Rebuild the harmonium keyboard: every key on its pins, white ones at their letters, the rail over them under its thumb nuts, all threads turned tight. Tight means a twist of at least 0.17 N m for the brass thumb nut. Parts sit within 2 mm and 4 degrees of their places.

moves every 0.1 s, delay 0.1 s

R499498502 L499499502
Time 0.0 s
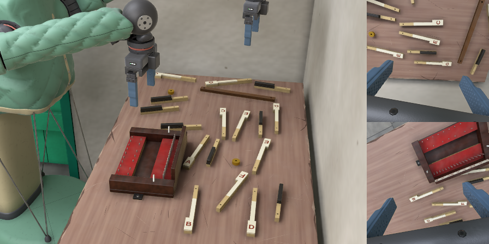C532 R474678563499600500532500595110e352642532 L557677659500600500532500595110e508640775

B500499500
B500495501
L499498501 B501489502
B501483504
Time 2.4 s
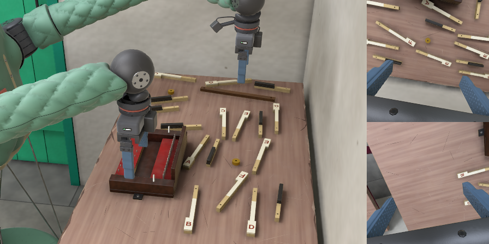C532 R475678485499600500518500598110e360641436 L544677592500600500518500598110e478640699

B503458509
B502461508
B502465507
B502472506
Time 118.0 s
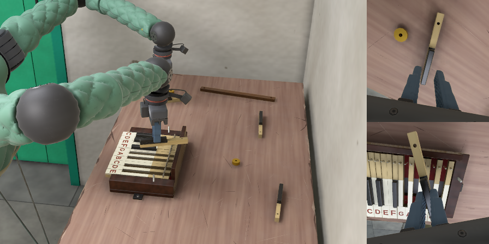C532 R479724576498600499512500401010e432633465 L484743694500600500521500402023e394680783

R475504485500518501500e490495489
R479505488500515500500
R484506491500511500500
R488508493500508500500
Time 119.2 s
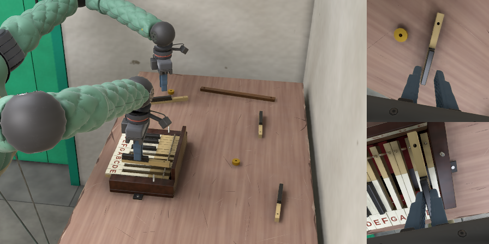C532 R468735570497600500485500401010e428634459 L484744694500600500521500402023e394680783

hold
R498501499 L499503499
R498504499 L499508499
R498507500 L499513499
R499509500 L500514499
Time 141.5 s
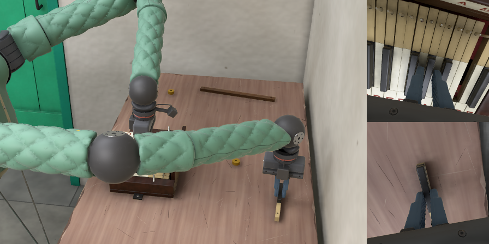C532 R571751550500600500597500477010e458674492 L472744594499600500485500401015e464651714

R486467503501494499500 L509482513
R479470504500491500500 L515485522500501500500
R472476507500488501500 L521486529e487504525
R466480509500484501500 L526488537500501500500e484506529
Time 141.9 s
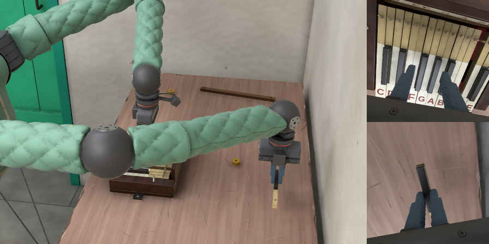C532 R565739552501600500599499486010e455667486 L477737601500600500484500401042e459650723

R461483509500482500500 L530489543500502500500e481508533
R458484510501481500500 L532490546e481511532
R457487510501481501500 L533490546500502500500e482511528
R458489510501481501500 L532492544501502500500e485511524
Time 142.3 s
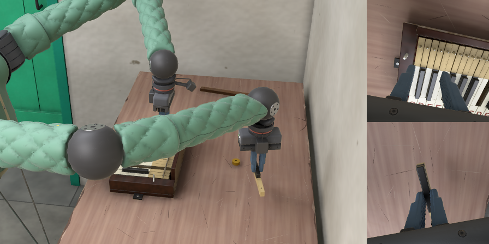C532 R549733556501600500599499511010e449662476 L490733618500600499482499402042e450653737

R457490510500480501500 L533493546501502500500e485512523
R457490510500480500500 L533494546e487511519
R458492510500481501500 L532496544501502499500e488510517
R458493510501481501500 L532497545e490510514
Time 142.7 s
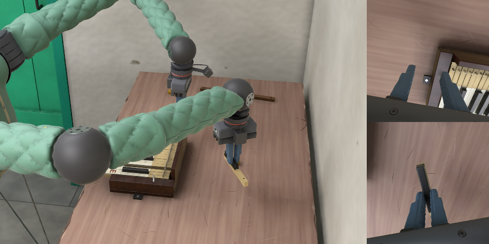C532 R532730561501600500592499538010e444658468 L504731637499600500480499402042e442657748

R459494510501481501500 L531497544500502500500e492510511
R459494509501481500500 L532498544500502500500e494510509
R458494510500481500500 L532498544e496511507
R459494510500482501500 L531499544501501499500e497508505
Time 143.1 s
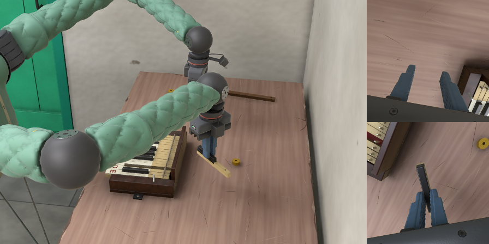C532 R515727565500600501578499562010e440657462 L518731656499600499477499403042e437660754

R459495510500481501500 L531499544501502500500e499507503
R458496510500481501500 L533499546e501507501
R458496509500481501500 L533499545500502500500e502507500
R458497510500481501500 L531500544500502499500e504506498
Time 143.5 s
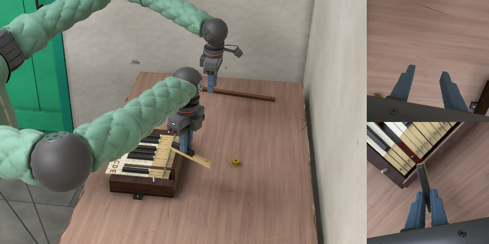C532 R499726570499600501559500581010e437656459 L531731675499600500475499403042e435663757

R458497510501481500500 L531500544
R458498510501481500500e499501498 L532500545501502499500
R460499509500482501500 L531500543
R465500508500484501500 L527500537
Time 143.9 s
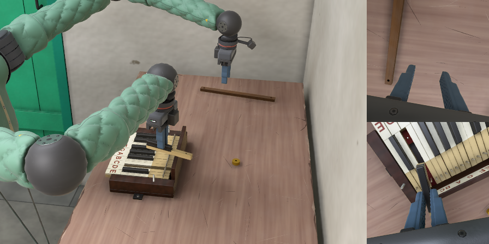C532 R482726574499600501535500594010e436655457 L545732694499600500472499404042e435665757

R471503507500487501500 L522500531500501500500
R478504504500490500500 L516500523
R483506503500493500500 L511500516501501499500
R489509501500496500500 L507500509
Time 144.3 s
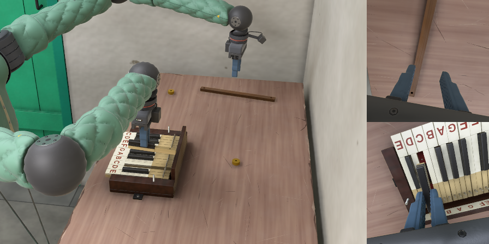C532 R471727577498600500518500598010e436657456 L554733706499600499471499404042e437666755

R494512501500498501500e506509504 L503500504
R497513500e505507503 L500501501
R498511500e505508503 L499501500
R499507499
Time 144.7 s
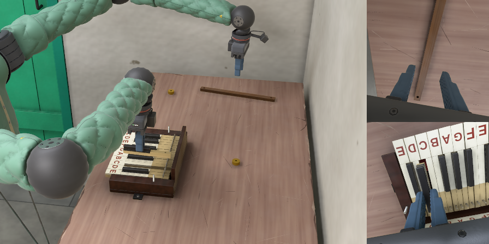C532 R469733577497600500516500599010e437659457 L555734708500600500470500405042e437667755

R499504499
hold
hold
hold
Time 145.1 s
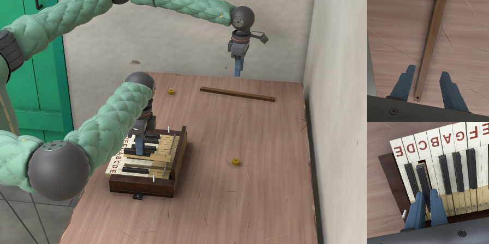C532 R469735577497600500516500599010e437659457 L555734708500600500470500405042e437667755

R499501499 L498504500500500500490
R499504498 L498511500
R499507498 L498520499
R500509499 L499524499e509508493
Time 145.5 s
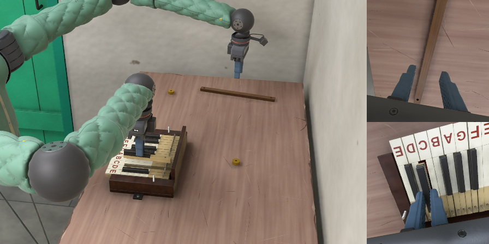C532 R469736577497600500516500599010e437661457 L555739708500600500470500405032e438669755

R499509499 L498527499
R499508499 L498527500
R499506499 L498525499
R499506500 L499521500
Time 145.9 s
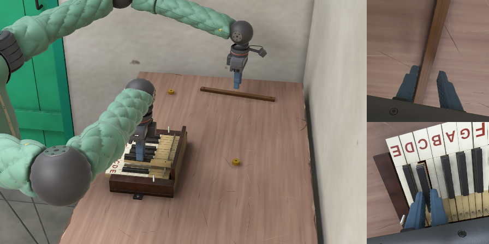C532 R470740577497600500515500599010e438663457 L555751708500600500470500405032e439672755

R499506499 L499515499
R499506499 L499511499
R498506499500500499500 L499505499
R498506499500500498500 L499503500
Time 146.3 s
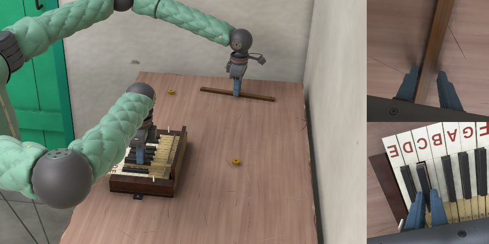C532 R469743577498600500516500599010e438665457 L555756708500600500470500405032e439674755

R499506499500500498500 L498501500
R499506499e504504505 L498500499500500500479
R499505500500500499500
R498502500
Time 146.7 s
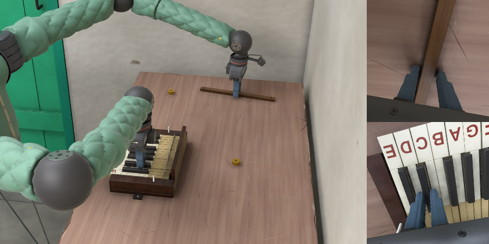C532 R470746577500600500515500599010e439665457 L555757708500600500470500405018e439674755

R498500499500500499500
R499499499
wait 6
L499497500
hold
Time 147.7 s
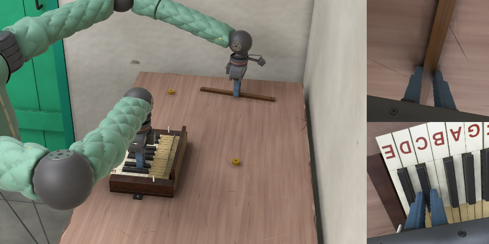C532 R469747577500600500515500599010e439665457 L555757708500600500470500405018e439674755

hold
hold
R499499499500500500510 L499495499
R499499499500500500505 L499493499
L498490499
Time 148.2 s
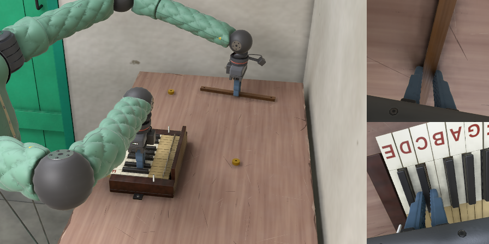C532 R469747577500600500515500599020e439665457 L555756708500600500470500405018e439674755

L498489499
L499486499
R499498500 L499485499
R499492500 L499484500
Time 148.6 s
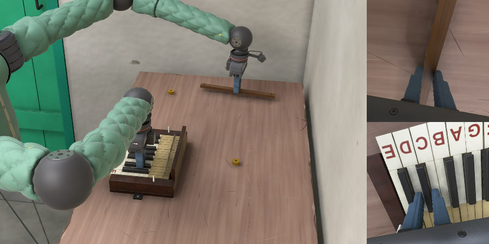C532 R469747577500600500515500599015e439665457 L555752708500600500470500405018e439673755

R500485499 L498484499e505494494
R505480498 L495484493500502500500
R513479496 L491484486500504500500
R523479495 L486484477500508500500
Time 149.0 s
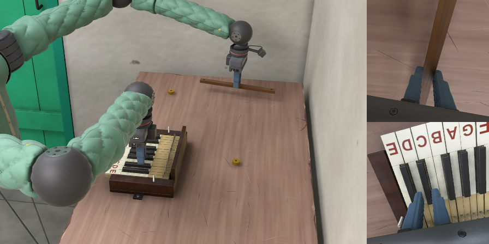C532 R472740576500600500515500599015e438662457 L553746705500600500468500405018e438670756

R532480494 L481485469500511500500
R543481492e505497508 L475486459500514500500
R550483490e507497511 L471487453500516500500
R555484490 L468486448500518500500
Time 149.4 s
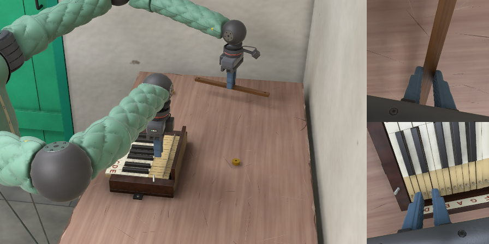C532 R489733573500600500515500599015e438660459 L544741690500600500451500413018e436668756

R555487491 L468487448500518501500e509492490
R556489490 L468488447500518501500e511491488
R556491489 L469488447500518501500
R556492490 L468488447499518500500
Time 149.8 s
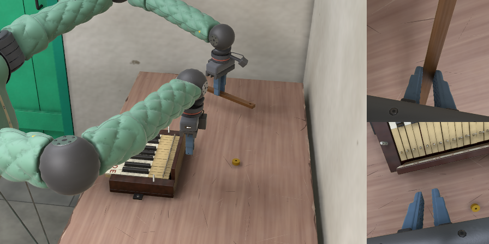C532 R512728570499600500515500599015e442661464 L532737669500600501430501428018e438664754

R555494490e517508525 L468489448499518500500
R554495491e518506529 L468489449500518500500
R554495490 L468489448500518501500
R549496491 L468490447500518501500e521492476
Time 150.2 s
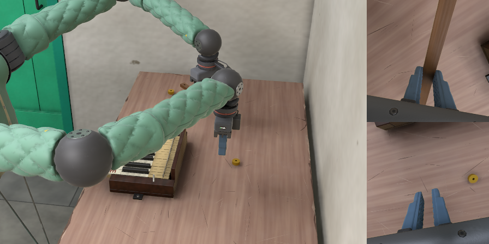C532 R535727566499600500515500599015e448662473 L519733648500600500414500449018e443661748

R541496492 L469491448500517500500e521492475
R531497494 L468491447500518500500e522491472
R521498496 L468493449500518500500e522494472
R514498497 L467494447499518500500e524494467
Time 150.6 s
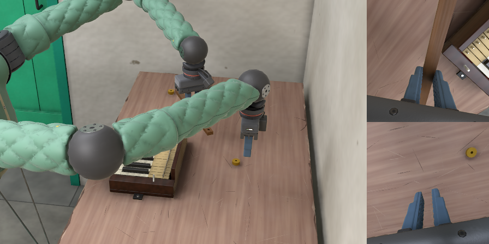C532 R550726563499600500515500599015e452664481 L505730625500600501403501475018e450657739

R507498499 L468496448499518500500e524496467
L468498448500518501500e525497464
R500498499 L470500450500517501500e525498462
L472502454500516500500
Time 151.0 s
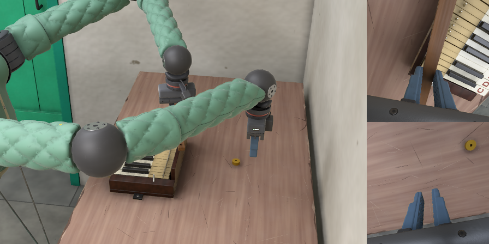C532 R551726563500600500515500599015e453664482 L494730607500600501400500497018e459653726

L476504460500514500500
L481506470500510500500
L486506478499507500500
R499498500 L491507487499505500500
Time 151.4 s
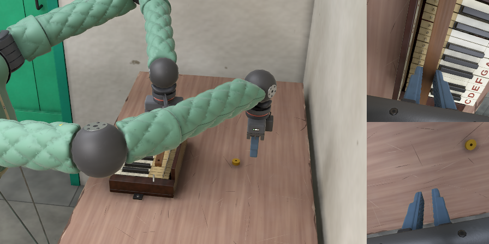C532 R551726563500600500515500599015e453664482 L486733594500600500401500512018e464654715

L494508492
L497508496
L498507498
L499505500
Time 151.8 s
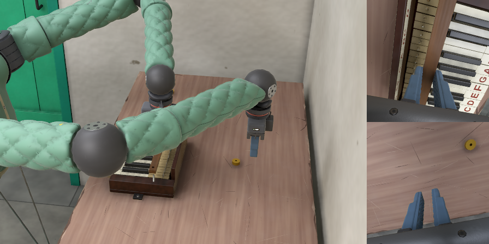C532 R551726563500600500515500599015e453664482 L485737591500600500401500515018e466656713

L499502500
L499500499e502500496
L499499499e502500495
Le503504495
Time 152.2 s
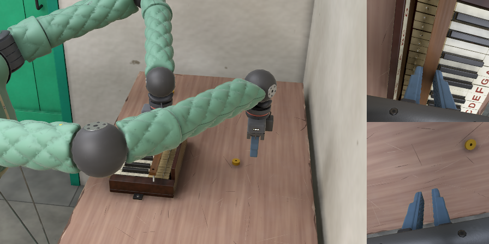C532 R551726563500600500515500599015e453664482 L485738591500600500401500515018e466655713

hold
hold
L499500500
L499501500
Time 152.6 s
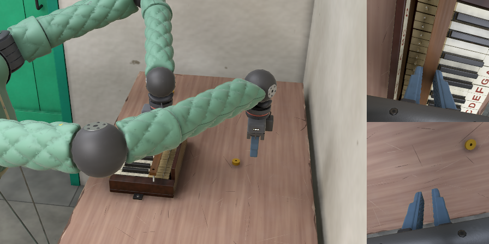C532 R551726563500600500515500599015e453664482 L485738592500600500401500515018e466656713

L499502500
L499503500
L498504500
L498505499
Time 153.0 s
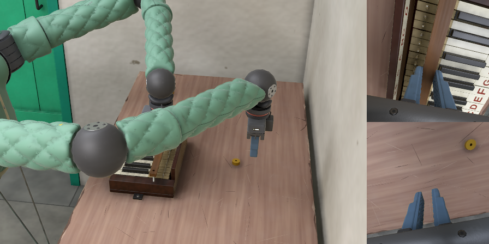C532 R551726563500600500515500599015e453664482 L485740592500600500401500515018e466657713

L499505499
L499504499
L499504499
L499504499
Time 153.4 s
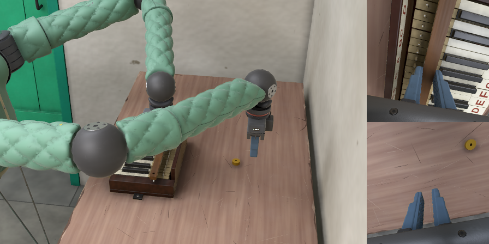C532 R551726563500600500515500599015e453664482 L485742592500600500401500515018e467658713

L499504499
L499504499
L498504499
L498504499
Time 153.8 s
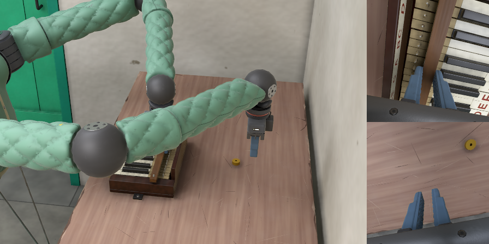C532 R551726563500600500515500599015e453664482 L485745592500600500401500515018e467659713

L499502499
L499501499
hold
hold
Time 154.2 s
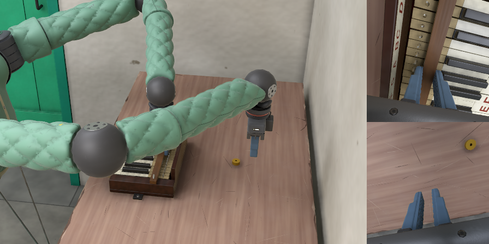C532 R551726563500600500515500599015e453664482 L485746592500600500401500515018e467660713

hold
L499499499500501500510
L499499499500501500504
R498500502 L499495499
R496504508 L499488499
R494508517500499500522 L499483503e498494501
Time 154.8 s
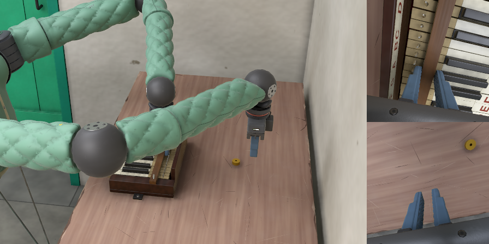C532 R551726564500600500515500599015e453664483 L485745592500600500401500516022e467659713

R492511526 L499481510500499499500
R490514536 L500480520
R488517544 L500482529500499500500
R487519546 L501482540500498500500
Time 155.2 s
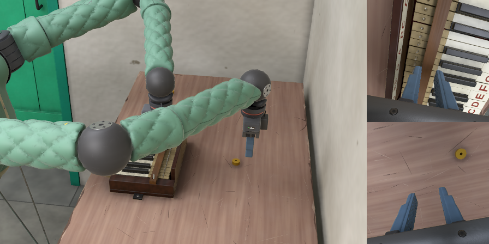C532 R548732576500600500515500599037e457667490 L485738597501600500401501515022e462656721

R488520543 L501483550e474502540
R491518533 L501485555501498500500e470504544
R492518524 L502487556501497501500e469508543
R494516515 L501490554e468511542
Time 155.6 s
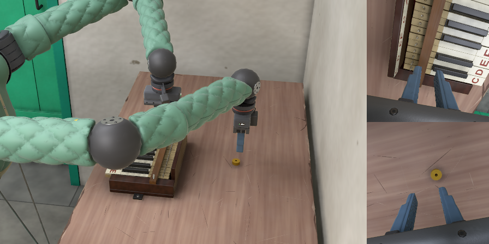C532 R544740592500600499515501599037e460671499 L486732618501600500401501512022e449657740

R497515508 L502491555500498500500e466512540
R498510503 L502492555500497500500e465515539
R499506501 L501493557501497500500e463514538
R499502500 L501494556501498500500
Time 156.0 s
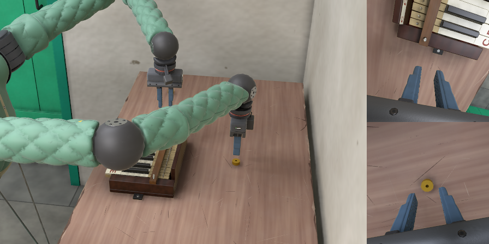C532 R543746596500600500515500599037e461674500 L487729641500600499400500508022e433662758

L501494557501498500500
L502495557500497500500
L502496557e463516526
L502496557501498500500
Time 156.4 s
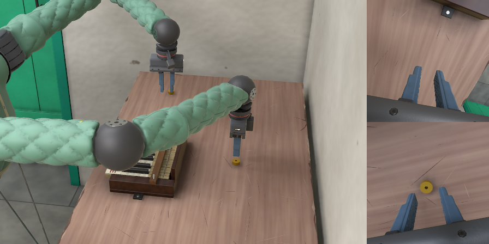C532 R543747596500600500514500599037e461674500 L488727665500600499400500505022e415669772

L501495556501497500500
L501496555
L502497556500498500500
L502497553501498500500
